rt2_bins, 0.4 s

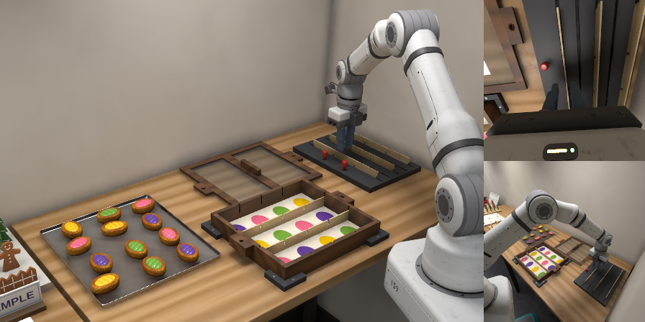R 11 -646 68, 0 0 -100, -94 -34 0, 22. Base. Camera 764 860 869, -25 -85 -46, -96 28 1

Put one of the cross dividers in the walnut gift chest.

0 126 127 127 128 128 131 205 128 128 128
